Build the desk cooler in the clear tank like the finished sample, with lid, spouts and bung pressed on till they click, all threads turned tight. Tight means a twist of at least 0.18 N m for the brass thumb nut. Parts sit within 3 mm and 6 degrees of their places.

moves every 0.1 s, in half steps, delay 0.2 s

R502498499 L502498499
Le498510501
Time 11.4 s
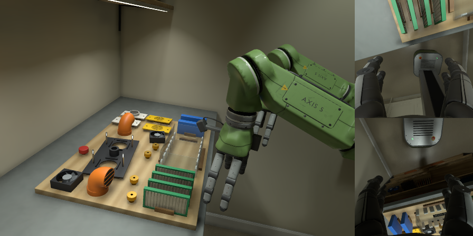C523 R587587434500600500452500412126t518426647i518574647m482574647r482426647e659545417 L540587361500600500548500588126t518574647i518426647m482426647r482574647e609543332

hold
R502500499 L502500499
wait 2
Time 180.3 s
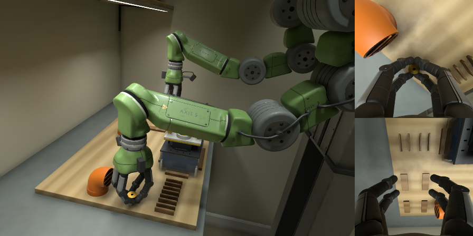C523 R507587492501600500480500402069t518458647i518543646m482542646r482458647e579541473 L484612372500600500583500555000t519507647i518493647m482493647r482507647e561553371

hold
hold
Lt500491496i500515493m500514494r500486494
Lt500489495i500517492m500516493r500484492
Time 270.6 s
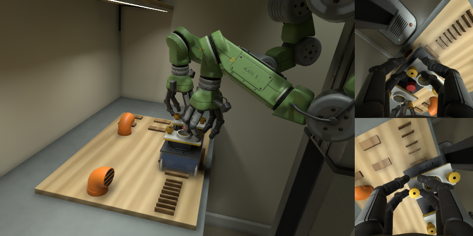C523 R514582454511599512580499440015t518484647i518515647m482519648r482482648e581537464 L530582411502600509418507443033t518524647i518476647m482476647r482525647e589541363

R504502499500514498500m500493498 L507498515503390481500e500504502
Rm500493498r500505498 L505496515503390481500e500502502
Rm500492497 L503496516503390481500e502506500
Rr500506498 L499496514503390481500
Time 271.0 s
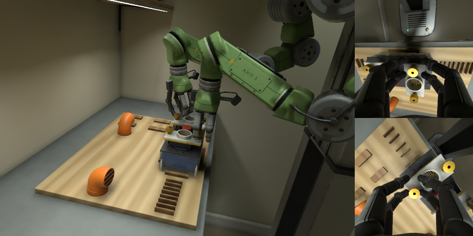C523 R515583454516598509565497424015t518484647i518515647m482519648r482482647e579536464 L532582414506599515485516402033t518524647i518476647m482476647r482525647e589541363

Rm500492497 L495498515505388481500
Rm500491497r500507498 L492496512505390481500
L492496510507390481500
L489494506509390480500
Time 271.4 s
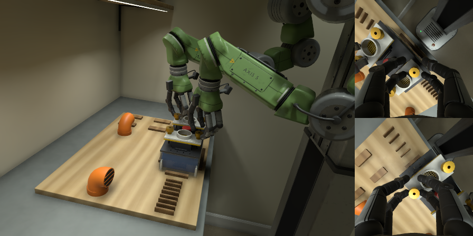C523 R515583454516598509565496424015t518484647i518515647m482518647r482482647e579536464 L531581417505598522562514423033t518524647i518476647m482476647r482525647e590540362

Rm500490497r500508497 L489496504509398480500
L492498501506436489500
L498498500504476497500
Rm500489496r500509497 L502498500502496500500
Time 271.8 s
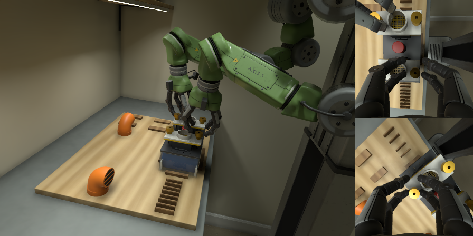C523 R515583454516598509565496424015t518484647i518515647m482518647r482482647e579536464 L528581419500596529599504486033t518524647i518476647m482476647r482525647e592537361

hold
hold
Rm500488496r500510497 L502500502
hold
Rt500494500i500506500m500494497r500504498
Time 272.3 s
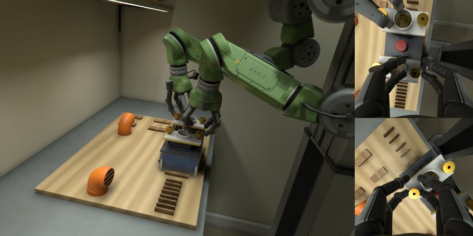C523 R515583454516598509565496424015t518484647i518515647m482518647r482482647e579536464 L528580419499595530599504491033t518524647i518476647m482476647r482525647e593537361

Rt500491500i500509500m500498497r500500498
Rm500499497r500499498
Rm500500498r500498499
Rm500501499r500498499
Rm500501500r500497501
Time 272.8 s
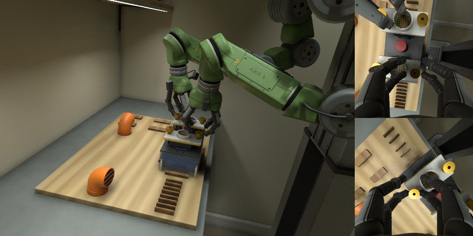C523 R515583454516598509565496424030t518476647i518523647m482519645r482481646e579536464 L528580419499595530599504490033t518524647i518476647m482476647r482525647e593537361

Rm500502500r500496501
Rm500503501
Rm500504502r500498501
hold
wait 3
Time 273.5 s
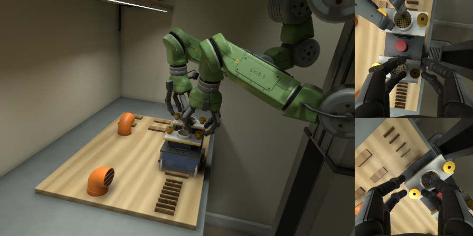C523 R515583454516598509565496424033t518475647i518524647m482524647r482476647e579536464 L528580419499596530599504490033t518524647i518476647m482476647r482525647e593537361

hold
hold
Rm500482498r500518498
Rm500477494r500523494
Rm500477492r500523492
Rm500474488r500525488
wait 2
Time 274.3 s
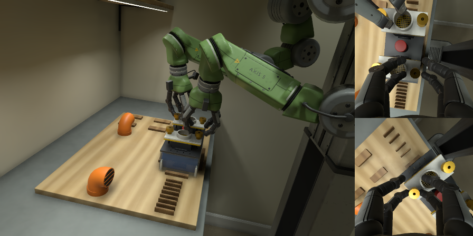C523 R515583454516598509565496424033t518475647i518524647m482518647r482483647e579536464 L528580419499595530599504490033t518524647i518476647m482476647r482525647e593537361

hold
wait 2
R506498497500532498500
R509496494499564496500
R509496492499578496500
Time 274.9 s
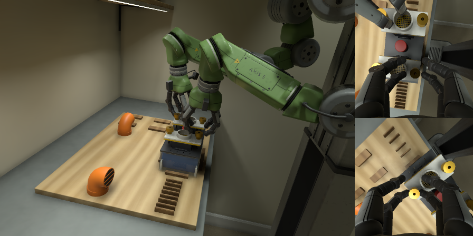C523 R515583454516598509563496423033t518475647i518524647m482517647r482483646e579536464 L528580419499596530599504490033t518524647i518476647m482476647r482525647e593537361

R506496491499574496500
R505496495500548498500
hold
R502498500500504500500
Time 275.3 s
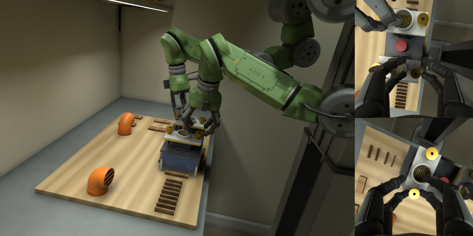C523 R516583452521598498516495401033t518475647i518524647m482517647r482483646e578534464 L528580419499595530599504490033t518524647i518476647m482476647r482525647e593537361

hold
hold
R503496495500538498500
R503496491500570498500
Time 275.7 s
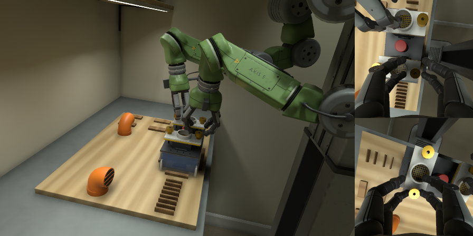C523 R516583451521598498512495401033t518475647i518524647m482517647r482483646e578534465 L528580419499596530599504490033t518524647i518476647m482476647r482525647e593537361

R503498493500556498500
hold
hold
hold
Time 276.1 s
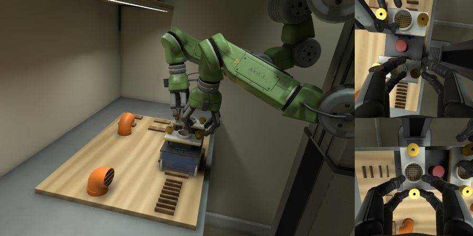C523 R516583450521597490478495403033t518475647i518524647m482517647r482483646e578535465 L528580419499596530599504490033t518524647i518476647m482476647r482525647e593537361

R501496496500540498500
R499496492499572496500
R499498494500556498500
R502498500500522500500
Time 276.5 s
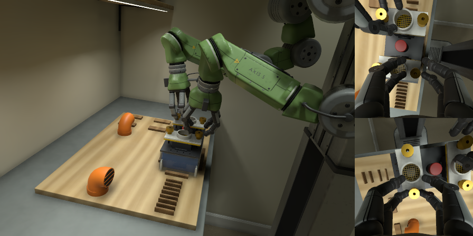C523 R516582449520597486460495408033t518475647i518524647m482517647r482483646e578536466 L528581419499595530599504490033t518524647i518476647m482476647r482525647e593537361

hold
hold
R500496498502538498500
R497496494501570496500
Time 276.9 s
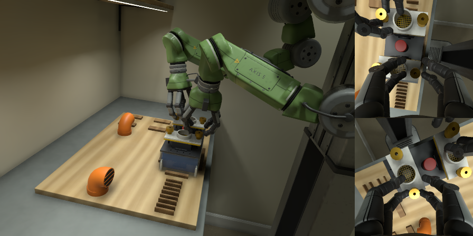C523 R515582449518597483445495416033t518475647i518524647m482518647r482483646e579538466 L528580419499595530599504490033t518524647i518476647m482476647r482525647e593537361

R497496496500556498500e511510502
Le498506500
hold
hold
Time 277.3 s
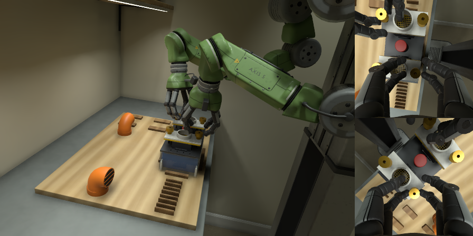C523 R514582447513597478421497439033t518475647i518524647m482518647r482483646e581541466 L528580419499595530599504490033t518524647i518476647m482476647r482525647e593537361

R500496498502530498500e506502501
R497496496502554498500
R498496498500542498500e513506502
hold
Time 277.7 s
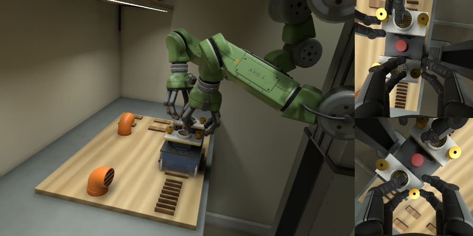C523 R514582447511597477413498451033t518475647i518524647m482517647r482483646e581541467 L528581419499595530599504490033t518524647i518476647m482476647r482525647e593538361

hold
hold
Rt500503500i500497500m500499500r500499500
Rm500504500r500495500
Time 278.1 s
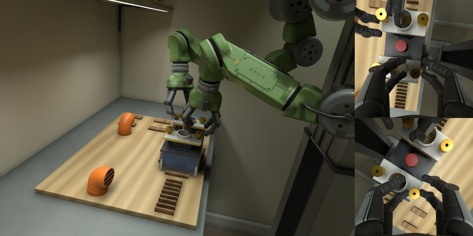C523 R514582447508596475408498462033t518475647i518524647m482518647r482483646e583542467 L528581419499596530599504490033t518524647i518476647m482476647r482525647e593538361

Rm500504500r500495500
R504500501t500501500m500504499r500496500
R504500501500494500500m500501499r500499500
R507500503500466502500
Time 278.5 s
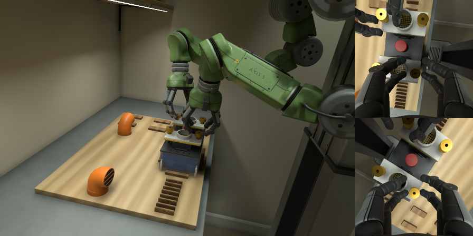C523 R514582447508596475407498462027t518478647i518522647m482521647r482479647e583542467 L528580419499596530599504490033t518524647i518476647m482476647r482525647e593538361

R509500504501434504500m500499500
R509500504501416506500
R507500507501412506500
R508500509499412504500
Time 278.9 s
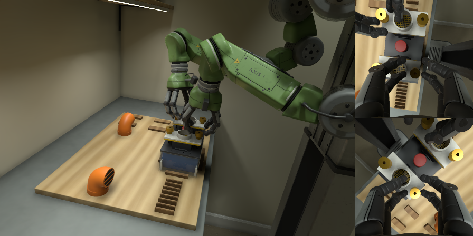C523 R515582448514597479424497435027t518479647i518521647m482522646r482478647e582539467 L528580419499596530599504490033t518524647i518476647m482476647r482525647e593538361

R508498511499412504500e489486494
R506498509501412506500e491498494
R502500510501412506500e495498493
R500500510501412504500e497496494
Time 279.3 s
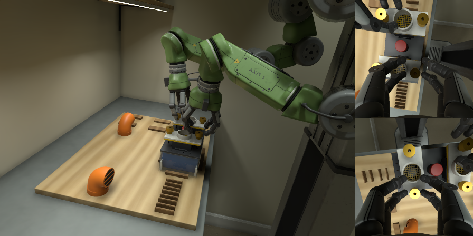C523 R516582450521597490478495403027t518479647i518521647m482521646r482478647e579532466 L528581419499596530599504490033t518524647i518476647m482476647r482525647e593538361

R500500510501412504500e501502494
R497500509499412504500e505502495
R497498509499418504500e508506497
R499498506501448504500
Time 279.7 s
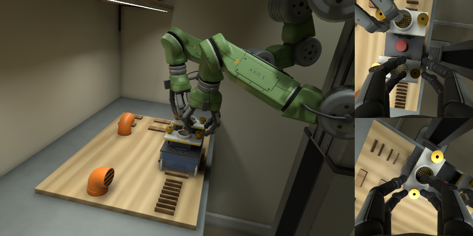C523 R516582453519598504541495409027t518479647i518521647m482521646r482478647e578532464 L528581419499596530599504490033t518524647i518476647m482476647r482525647e593538361

R500500502500480502500
hold
hold
Rm500490500r500509500
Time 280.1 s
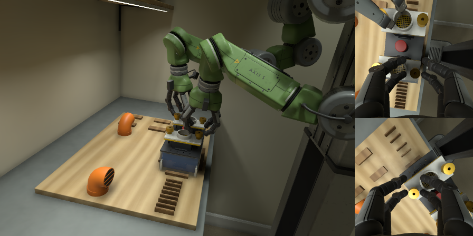C523 R515582454516598509567496426027t518479647i518521647m482521646r482478647e580533464 L528580419499595530599504490033t518524647i518476647m482476647r482525647e593538361

Rm500478493r500523493
Rm500477491r500523492
Rm500475488r500525488
Rr500525488
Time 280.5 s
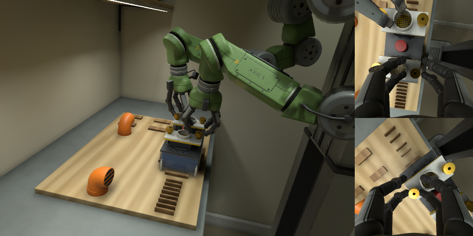C523 R515582454516598509567496426027t518479647i518521647m482517647r482482647e580533464 L528580419499595530599504490033t518524647i518476647m482476647r482525647e593538361

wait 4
R506498497500538498500
R507498493499570496500
R507498495500556498500
R504498497
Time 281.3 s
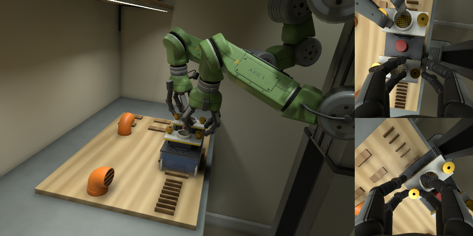C523 R515583453517598507559496420027t518479647i518521647m482517646r482483646e579533464 L528580419499595530599504490033t518524647i518476647m482476647r482525647e593538361

hold
hold
R502498500500500500500
hold
